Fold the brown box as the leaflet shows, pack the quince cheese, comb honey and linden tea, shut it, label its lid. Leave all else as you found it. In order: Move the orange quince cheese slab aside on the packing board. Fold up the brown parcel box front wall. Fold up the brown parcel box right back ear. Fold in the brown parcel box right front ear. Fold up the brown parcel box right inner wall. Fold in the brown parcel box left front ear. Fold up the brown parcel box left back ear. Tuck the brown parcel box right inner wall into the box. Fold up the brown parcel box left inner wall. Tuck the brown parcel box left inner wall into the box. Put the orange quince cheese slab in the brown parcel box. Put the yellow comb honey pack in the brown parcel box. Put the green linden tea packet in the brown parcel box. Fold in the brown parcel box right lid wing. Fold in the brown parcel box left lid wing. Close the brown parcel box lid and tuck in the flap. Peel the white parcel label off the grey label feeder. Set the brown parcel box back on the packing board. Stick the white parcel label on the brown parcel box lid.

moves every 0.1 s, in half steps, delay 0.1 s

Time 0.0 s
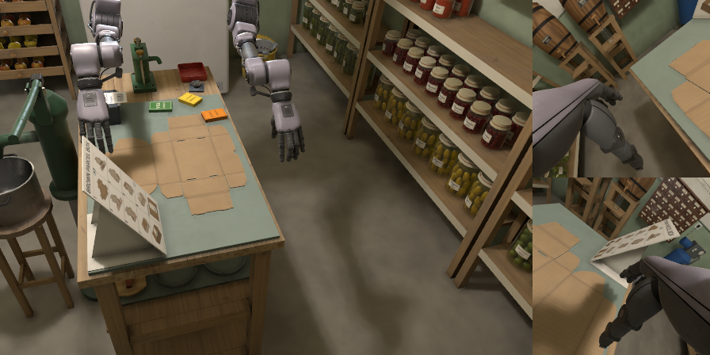C541 R400688506500600500531500405096t515488623i526605624m505606625r484606622l460602603e379650608 L525701525500600500470500595096t515512623i526395624m505394625r484394622l460398603e490643622

hold
Lt507496501i500497499m500499500
Lt537474501i501491496m500491499r500496499
Lt557443487i503475486m500478495r499486495l499495497
Lt548419466i504468477m500462483r497472485l498490493
Lt508414454i503471476m500466480r497470480l496484486
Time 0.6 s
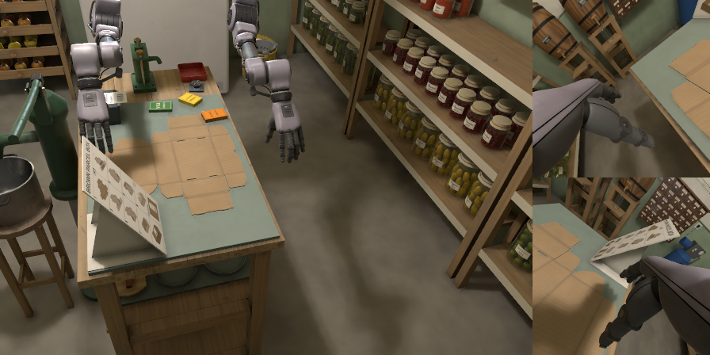C541 R400688506500600500531500405096t515488623i526605624m505606625r484606622l460602603e379650608 L525701525500600500470500595088t554486623i527384620m505383624r483388620l460397602e490643622

Lt485442465i502486486m500479484l496484484
Lm500492492r499490491
Lt491492496i500499498m500497497r500496495l499495494
Lt493495498
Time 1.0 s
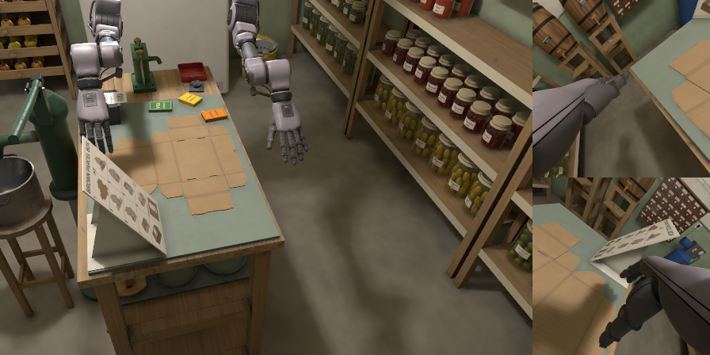C541 R400688506500600500531500405096t515488623i526605624m505606625r484606622l460602603e379650608 L525701525500600500470500595033t564401576i530358599m505348603r480357600l456380588e490643622

Lt494496499i500499499
Rr501490501l500498501
Rr504458494l505476507
Rr505437467l511447495
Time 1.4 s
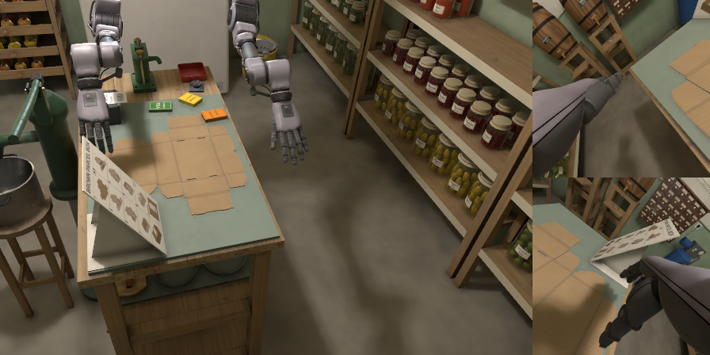C541 R400688506500600500531500405096t515488623i526605624m505606625r484603622l460601604e379650608 L525701525500600500470500595029t556396574i530357597m505347602r480356597l456381589e490643622

Rr503451447l512441467
Rr501480455l507464454
Rl501491467
Rr500501493l499502486
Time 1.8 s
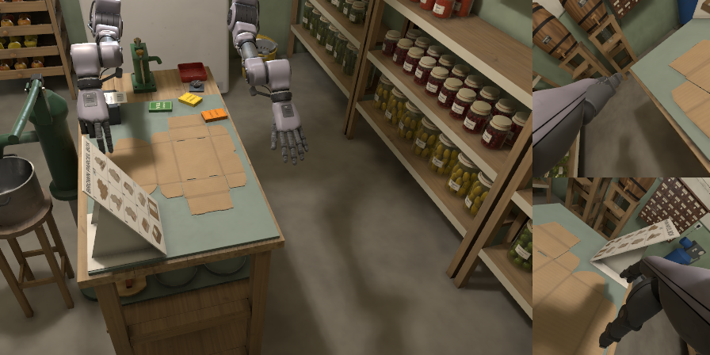C541 R400688506500600500531500405096t515488623i526605624m505606625r489539573l474536575e379650608 L525701525500600500470500595029t555396574i530357597m505347602r480356597l456381589e490643622

Rr500500498l500501494
R492500497493506504500t500504501i500497501m500496500 L516494499496496493500
R477500491483514508500t500507501i499493501m500493500 L540484495487492484500
R470500490474520511500t500509501i499490501m500490500 L555478494483490477500
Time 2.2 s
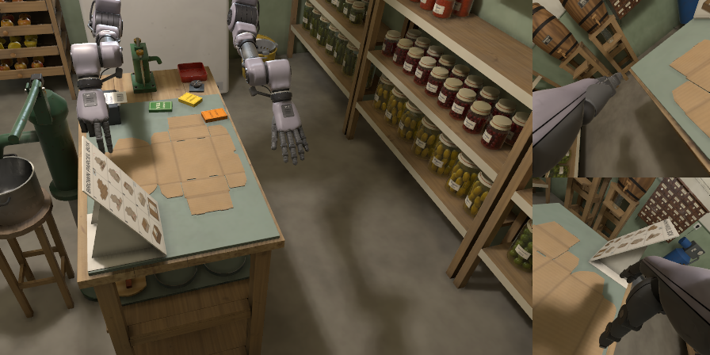C541 R399688506499600498529499404096t515489623i526605625m505605625r489540566l473538560e379650609 L526701524502600499469501595029t555396574i530357597m505347602r480356597l456381589e490643623

R470496490470520512500i499490500m500490500 L558474491481490474500
R476490490469516511500t500505500i500497500m500495500 L551468489481492474500
R480484491467512512500t500505500i500497500m500496500 L548466489478494474500
R487480496464508512500t500513501i500495500m500494500r500500499l500500499 L543464489478498474500
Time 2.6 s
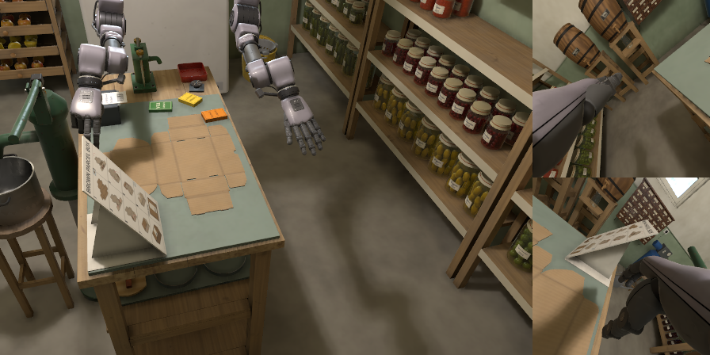C541 R393686503490597479517481403080t515498624i525593626m505594625r489540566l473537560e380652616 L538695522520597487464520591029t555396574i530357597m505347602r480356597l456381589e492645625

R494478500464504512500t500502500i500500499m500499500r500500499l500501500 L537462489478502474500
R504474501464498512500t500505500i500499500m500497500 L526460486478506474500
R514470503466492511500t500496499i500501500m500502500r500500501 L514462486479508476500
R528472509467484510500m500501500 L504466487479514479500
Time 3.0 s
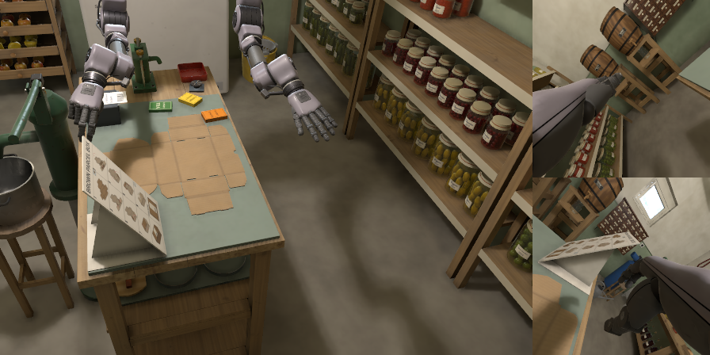C541 R391681501481588456517459411071t515505625i525591625m505590625r489540565l473538560e381653623 L547686519537588472470540587029t555396574i530357597m505347602r480356597l456381589e495646629

R541476513472478508500t500496500l500499500 L494472489480518483500
R551488520477472503500 L487482493485522487500
R553498523482468496500 L483490494486524491500
R552502527483466491500 L480498500486526494500
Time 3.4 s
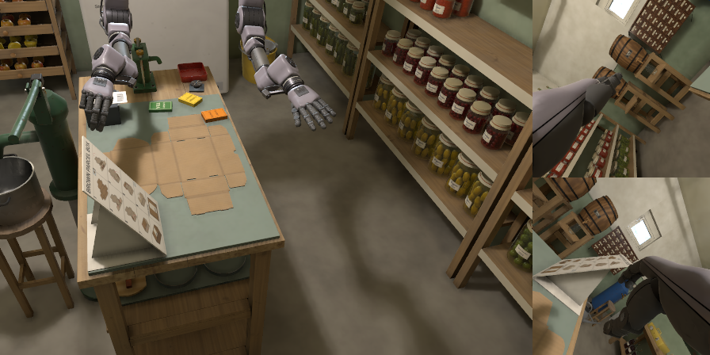C541 R399676503485576436531443424074t515502624i525591626m505591625r489540566l473537560e381653630 L546680516544578456487554583029t555396574i530357597m505347602r480356597l456381589e497648633

R552498527485466490500 L480500503486526497500
R549492527485466490500 L479500504487526498500
R545488526485466490500 L477500505487526498500
R541484527483466491500 L476500510489526497500
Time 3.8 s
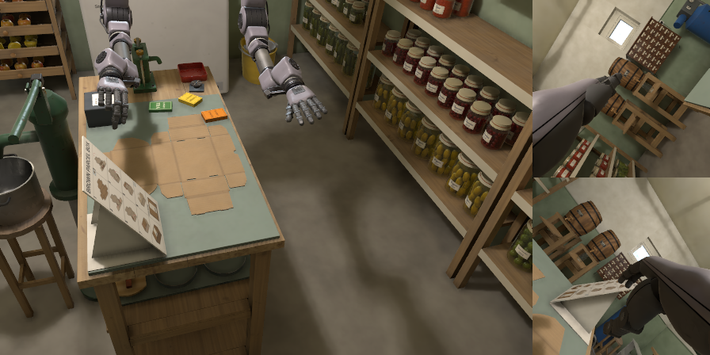C541 R411675509506568427544433441074t515502625i525591626m505591625r489540566l473537560e379652635 L542679515537572441504562578029t555396574i530357597m505347602r480356597l456381589e499649637

R539482529483468491500 L476498512490524498500
R538482530486468494500 L473500512490524498500
R538482533484466498500 L469504514494524497500
R538486533487466504500 L464506512497524497500
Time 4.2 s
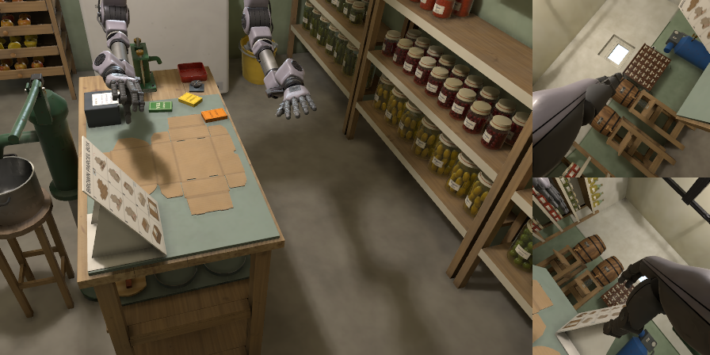C541 R421671515527558423552424460074t515502625i525591626m505591625r489540566l473537560e376652637 L536679517526566430519568571029t555396574i530357597m505347602r480356597l456381589e502651641

R541490536490466507500 L463508514499526496500
R541496539493464510500 L460512516501526496500
R539504540494464511500 L460518519504524496500
R535510541497466514500 L460520522507524496500
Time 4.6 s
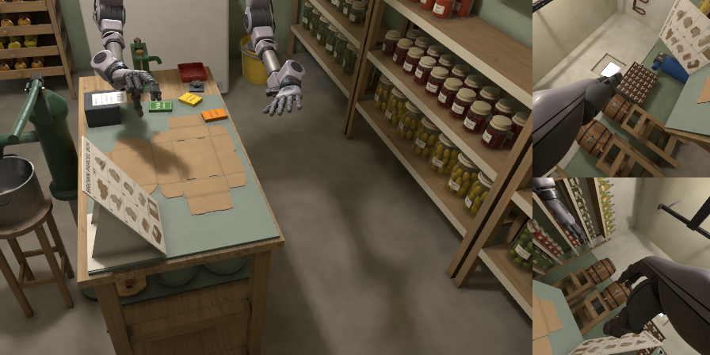C541 R429669523543554428563425481074t515502625i525591626m505591625r489540566l473537560e373651637 L527681520515565426534567566029t555396574i530357597m505347602r480356597l456381589e504651644

R531516543500466517500 L460524525509524497500
R525520543503466517500 L461526526511524497500
R521522541503466517500 L463530528511524497500
R515528541504468518500 L466530531513524499500
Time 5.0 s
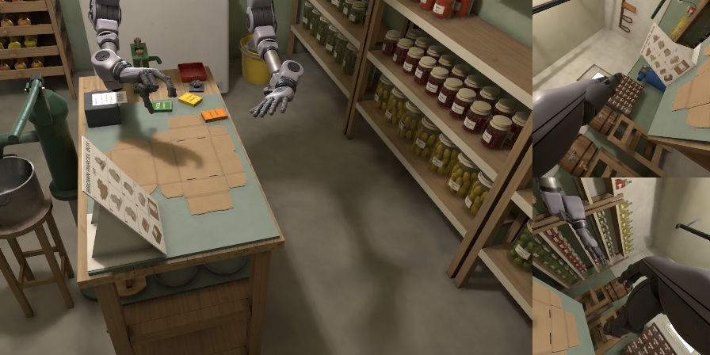C541 R436672533553559439574432498074t515502625i525591626m505591625r489540566l473537560e370651635 L518686525505569428547562563029t555396574i530357597m505347602r480356597l456381589e505652647

R508532543507470521500 L467532535514522500500
R501534541510472521500 L467534535516520499500
R500534540510472521500 L470536535516520499500
R492536538511472526500 L471536539517520497500
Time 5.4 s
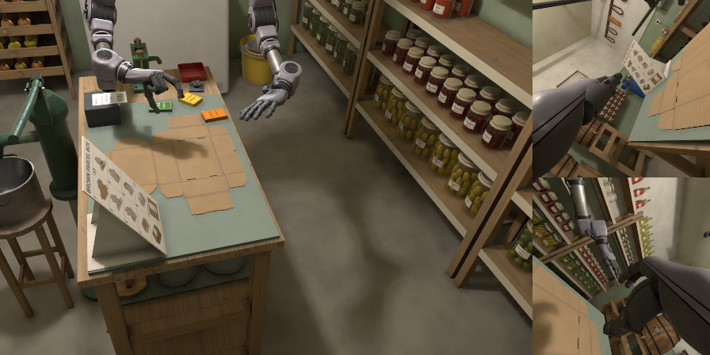C541 R439679543555569453581443513074t515502625i525591626m505591625r489540566l473537560e366650633 L511693533495576435557555560029t555396574i530357597m505347602r480356597l456381589e507652650

R484538538512474527500 L475536544520520497500
R476538535512476527500 L477538545520520497500
R474538534512478527500 L478538544520518500500
R471538531514480528500 L481538546521516499500
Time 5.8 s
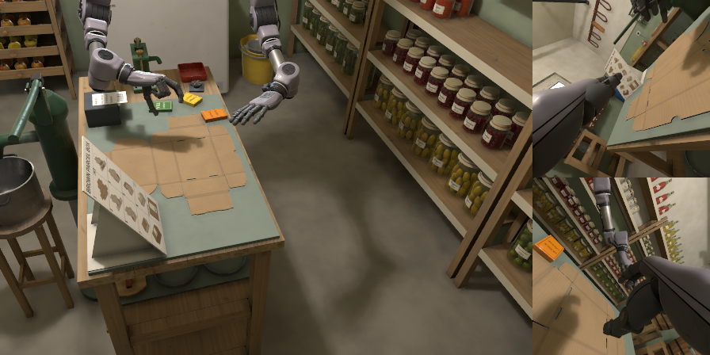C541 R435687552548582469587458525074t515502625i525591626m505591625r489540566l473537560e363649629 L505701542488584447567546558029t555396574i530357597m505347602r480356597l456381589e508652652

R463538531515482530500 L484538549523516497500
R457534528515484530500 L487536549523516497500
R453534526515486530500 L488536551523514497500
R452532522515486530500 L489536552524514499500
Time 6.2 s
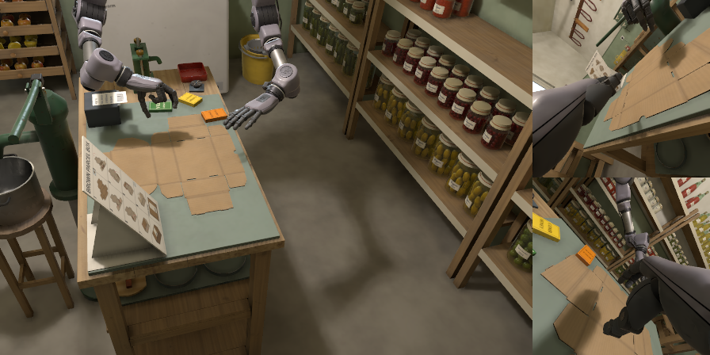C541 R427696558533593483591474534074t515502625i525591626m505591625r489540566l473537560e360647626 L501709553484591463574536556029t555396574i530357597m505347602r480356597l456381589e510652654

R447528521515488533500 L494534554524512499500
R445524518515490533500 L497534554524512496500
R442524518515492533500 L497534554524512496500
R455518514511494526500 L497526542520508497500
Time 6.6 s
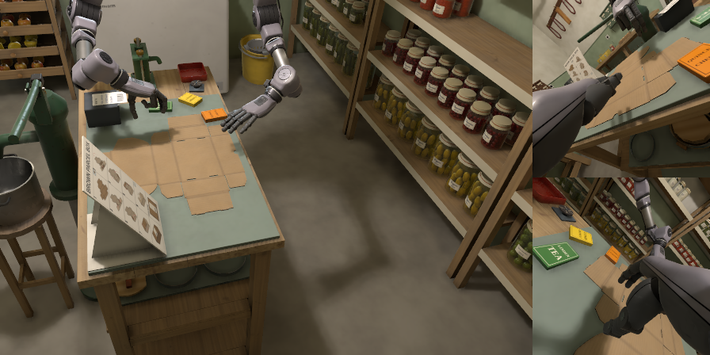C541 R415702563511599495591492540074t515502625i525591626m505591625r489540566l473537560e357646623 L499717564483597480580525555029t555396574i530357597m505347602r480356597l456381589e511652657

R479508507 L498512518510504499500
L500500503
hold
hold
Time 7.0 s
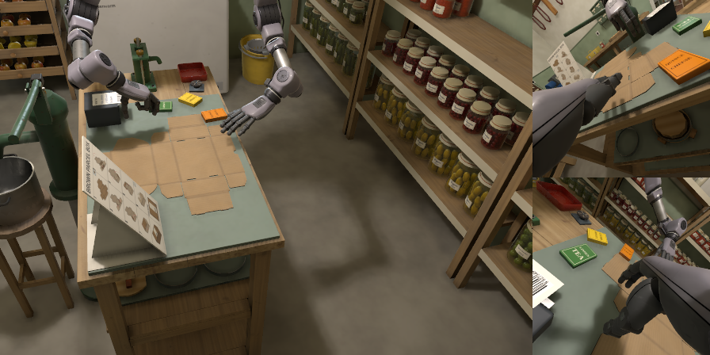C541 R409705565500600500591500542074t515502625i525591626m505591625r489540567l473537560e355645621 L499721570484598490582519553029t555396574i530357597m505347602r480356597l456381589e512652657

B502503497
B507510488
B513519476
B520529464
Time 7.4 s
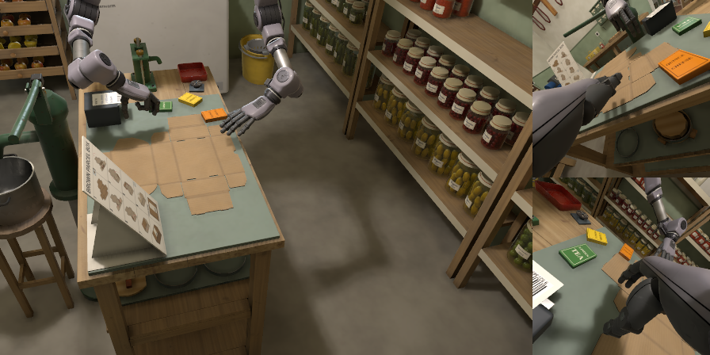C541 R409704565500600500591500541074t515502625i525591626m505591625r489540566l473537560e357645622 L499721569484598490583519552029t555396574i530357597m505347602r480356597l456381589e513652656

B527538453
B532545444
B536550437
B539553433
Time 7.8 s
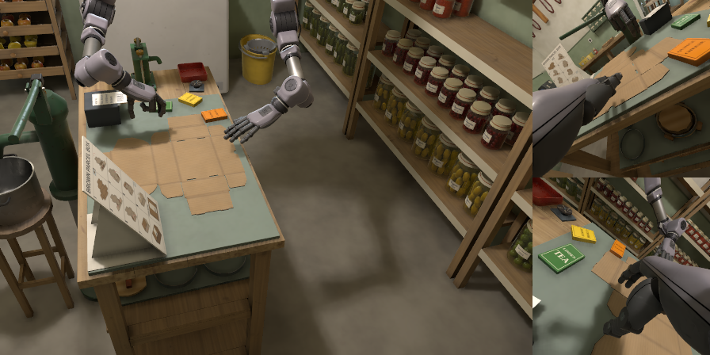C541 R415704564500600500596500529074t515502625i525591626m505591625r489540566l473537560e370645628 L505721557483598492589519541029t555396574i530357597m505347602r480356597l456381589e530652641

B541554431
B540553432
B539552433
B536548439
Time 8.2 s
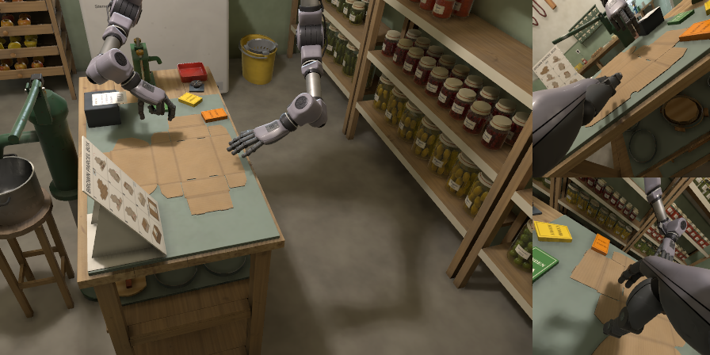C541 R424704562500600500600500509074t515502625i525591626m505591625r489540567l473537560e392645632 L510720536482598496596519523029t555396574i530357597m505347602r480356597l456381589e551652614

B531542447
B525535456
B519527465
B512517478
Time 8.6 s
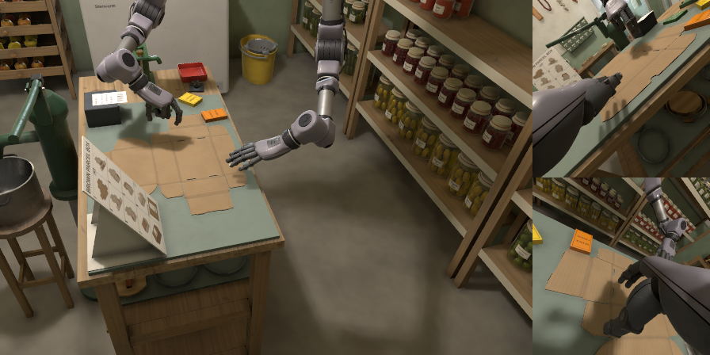C541 R430704558500600500600500493074t515502625i525591626m505591625r489540566l473537560e410645633 L511720519481598499598519507029t555396574i530357597m505347602r480356597l456381589e564652589

B505508490
B501504494
B500506489
B501511479
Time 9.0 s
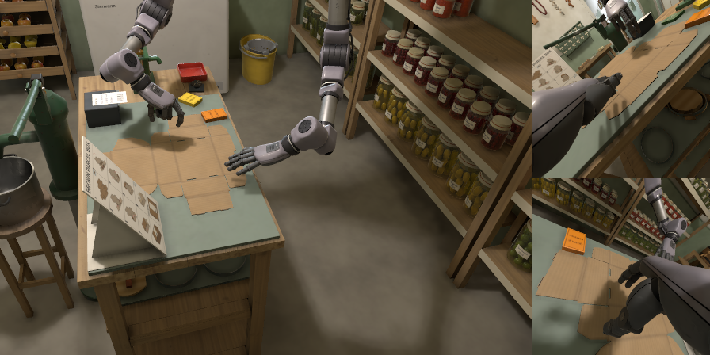C541 R431704557500600500599500488074t515502625i525591626m505591625r489540567l473537560e415645633 L511720515481598500598519502029t555396574i530357597m505347602r480356597l456381589e567652582

B501517468
B502523458
B503527450
B504531443
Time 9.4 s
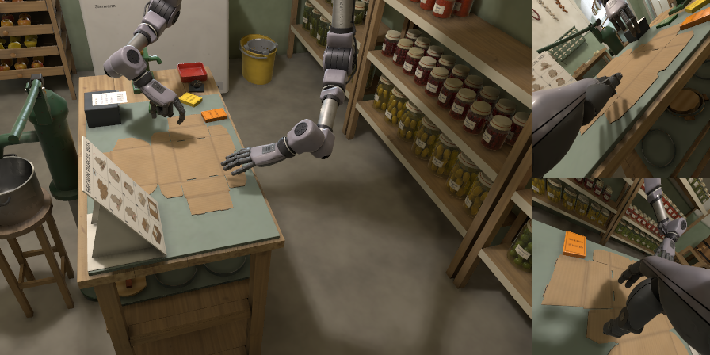C541 R432704562500600500598500480074t515502625i525591626m505591625r489540566l473537560e423645639 L508720513481598501598519494029t555396574i530357597m505347602r480356597l456381589e570652575

B505535435
L501500499 B505537430
B505540424
B506542421
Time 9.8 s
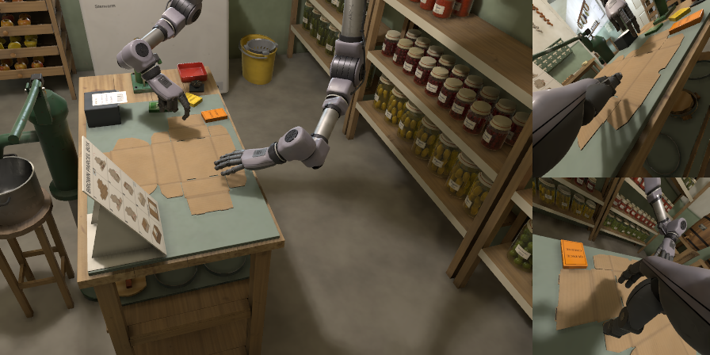C541 R437704571500600500593500462074t515502625i525591626m505591625r489540567l473537560e441645648 L502721509482598505595519476029t555396574i530357597m505347602r480356597l456381589e574652559

B506544417
B507545416
B507544417
B507544417
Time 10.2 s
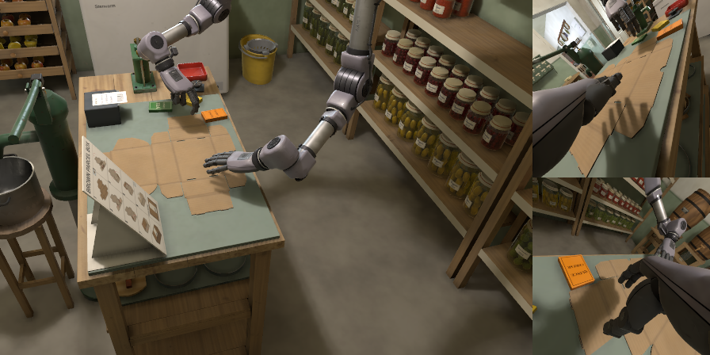C541 R445704581500600500581500441074t515502625i525591626m505591625r489540567l473537560e467645655 L493721505483598509587519454029t555396574i530357597m505347602r480356597l456381589e575652537

B506543420
B505541423
B505538427
B505535434
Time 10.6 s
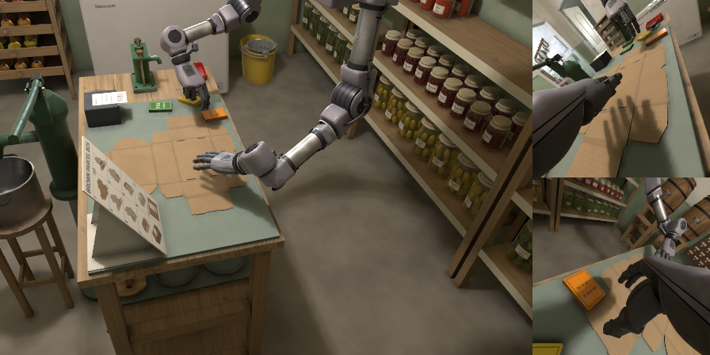C541 R455704589500600500565500424074t515502625i525591626m505591625r489540567l473537560e494645656 L484721504486598512574519435029t555396574i530357597m505347602r480356597l456381589e571652515

B504532440
B503528447
B503525454
B502520463
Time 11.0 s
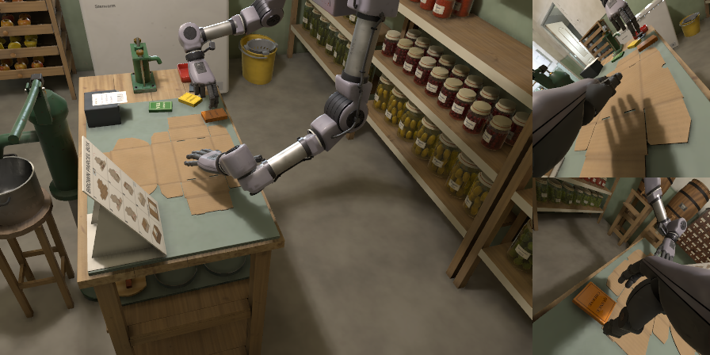C541 R463704594500600500550500413074t515502625i525591626m505591625r489540567l473537560e514645653 L477720505488598515561519423029t555396574i530357597m505347602r480356597l456381589e564652500

B501515472
B501509483
B500504493
hold
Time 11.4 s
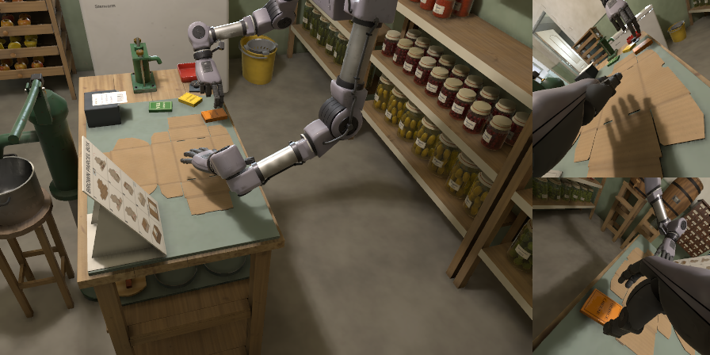C541 R468705595500600500542500409074t515502625i525591626m505591625r489540567l473537560e523645649 L473720506490598516554519418029t555396574i530357597m505347602r480356597l456381589e560652493

hold
hold
hold
hold
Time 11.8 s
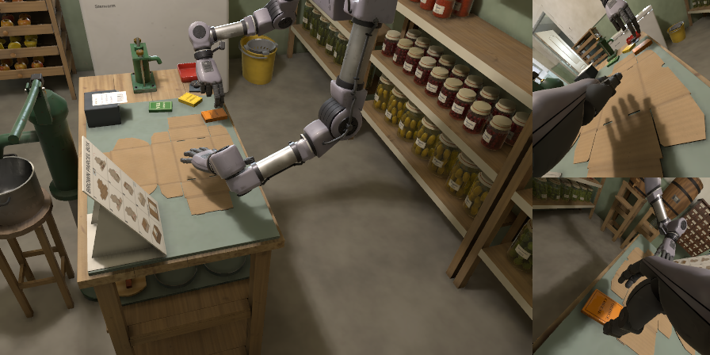C541 R468704596500600500542500409074t515502625i525591626m505591625r489540567l473537560e524645649 L473720506490598516554519418029t555396574i530357597m505347602r480356597l456381589e560652493

hold
R499534501500498500500
R497564500500496500500
R499572499500496500500
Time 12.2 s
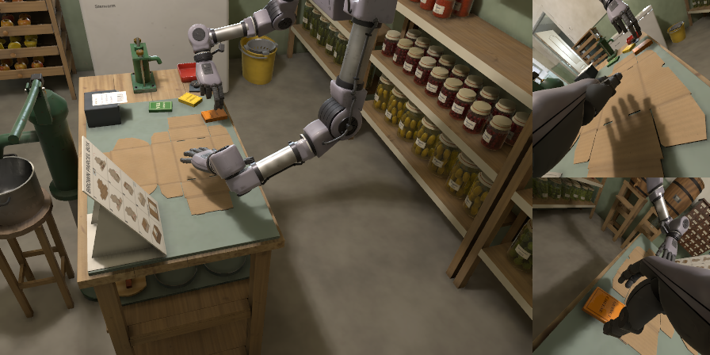C541 R468709596500600500543500410074t515502625i525591626m505591625r489540567l473537560e524645648 L473720506490598516554519418029t555396574i530357597m505347602r480356597l456381589e560652493

R499554499
R500530500
R500510500
hold
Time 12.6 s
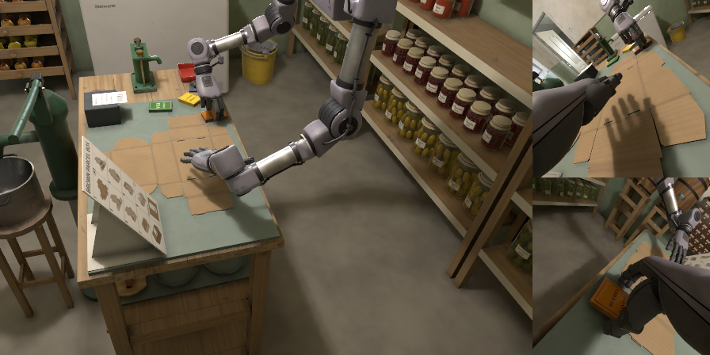C541 R467719596500600500544500410074t515502625i525591626m505591625r489540567l473537560e522648643 L473720506490598516554519418029t555396574i530357597m505347602r480356597l456381589e560652493

hold
R500502500
R500506500
R500508500
R500508500
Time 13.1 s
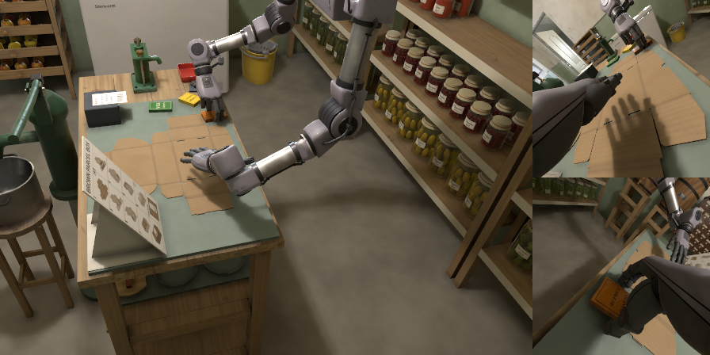C541 R467720596500600500544500410074t515502625i525591626m505591625r489540567l473537560e522648643 L473720506490598516554519418029t555396574i530357597m505347602r480356597l456381589e560652493

R500510500
R500510500
R500510500
R500500500
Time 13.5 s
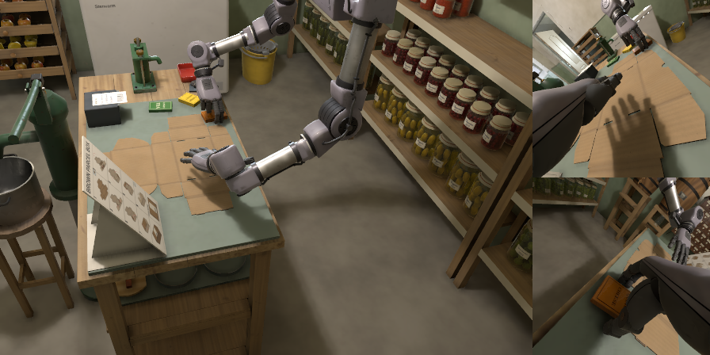C541 R467721595500600499544500410074t515502625i525591626m505591625r489540567l473537560e522648642 L473720506490598516554519418029t555396574i530357597m505347602r480356597l456381589e560652493

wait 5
Ri500499500m500499500
R499500501t500504500i500496500m500495500
Rt500508500i499493500m500492500
Rt500510500i499491500m500490500
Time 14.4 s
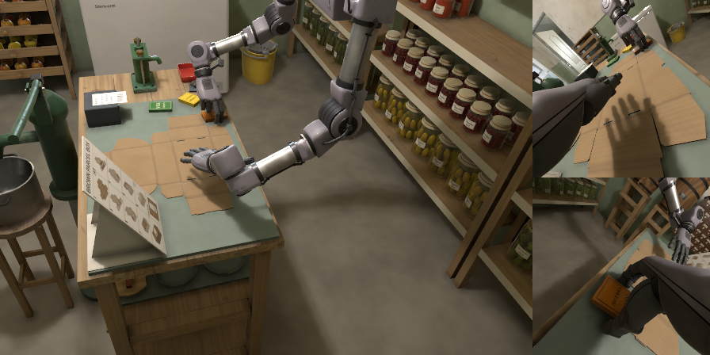C541 R467721595500600500544500410072t515503625i524589626m505590625r489540567l473537560e522648642 L473720506490598516554519418029t555396574i530357597m505347602r480356597l456381589e560652493

Rt500511500i499490500m500489500
Rt500510500i499494500m500495500
Rt500498500i500502500m500499500
Rt500503500i500499500m500498500r500500499
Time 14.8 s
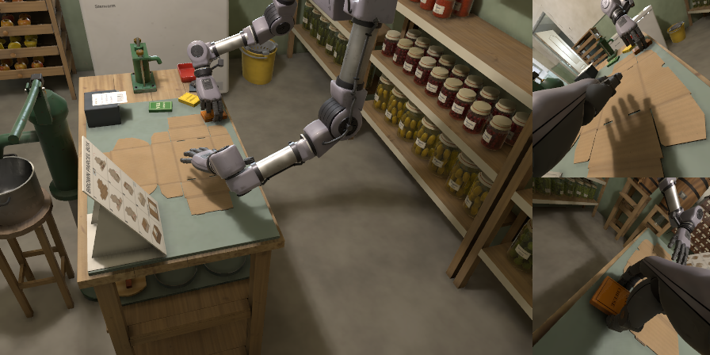C541 R467721596500600500544500410053t515512625i523580626m505580625r489540567l473537560e522648642 L473720506490598516554519418029t555396574i530357597m505347602r480356597l456381589e560652493

Rt500508499i500495499m500496499r500500497l500500498
Rt501513498i499493499m500494498
Rt501512499r500500497l500500497
Rt501514499i499493500m500493499r500500497
Rr500500497l500500498
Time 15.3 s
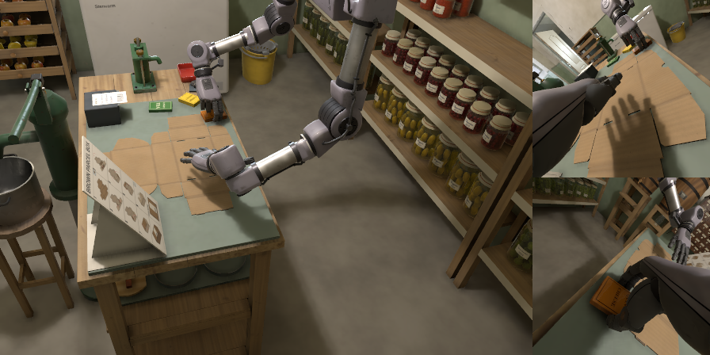C541 R467721596500600500544500410052t515513624i523580625m505579625r489540563l473537557e522648642 L473720506490598516554519418029t555396574i530357597m505347602r480356597l456381589e560652493

R500498500r500500497l500500498
Rm500493499r500500497l500500498
hold
Rr500501498l500501498
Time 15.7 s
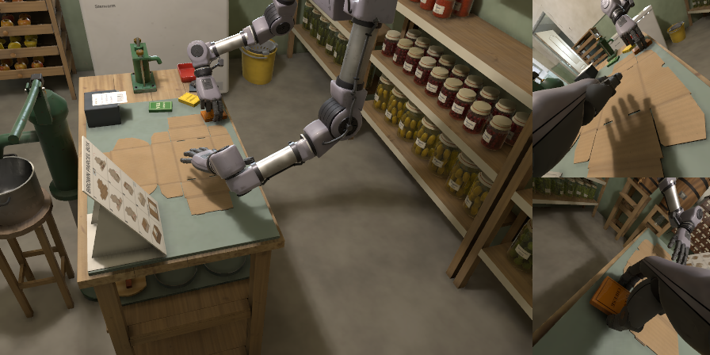C541 R467721596500600500544500410051t515513625i523579626m505579625r489540559l473537555e522648642 L473720506490598516554519418029t555396574i530357597m505347602r480356597l456381589e560652493

hold
hold
R493462499r500501499l500501498
R483430494500504500500
R461442488500516500500
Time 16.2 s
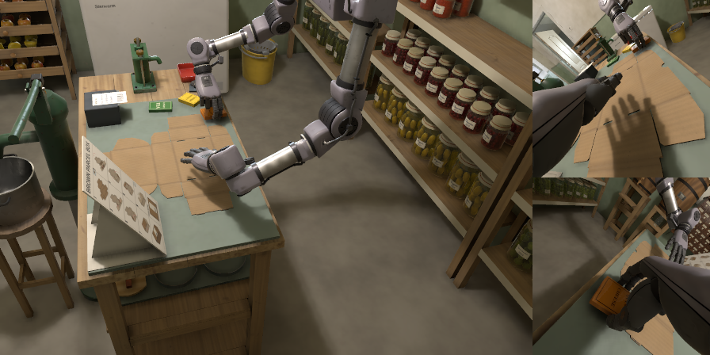C541 R466716595500600500544500410051t515513625i523579626m505579625r488542557l473539552e522648643 L473720506490598516554519418029t555396574i530357597m505347602r480356597l456381589e560652493

R441472482500528500500r500501499l500501499
R427490476500536500500
R420496475500538500500
R417500475500538500500
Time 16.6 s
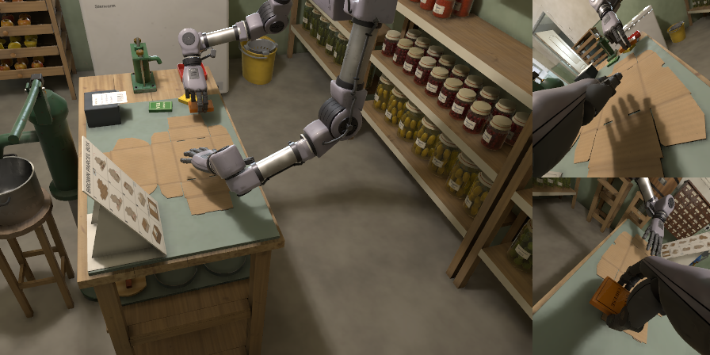C541 R454710591500600500525500403051t515513625i523579626m505579625r488543556l472540551e517647643 L473720506490598516554519418029t555396574i530357597m505347602r480356597l456381589e560652493

R418500476500536500500
R420500475500536500500
R420500475501536501500
R417500475501536501500
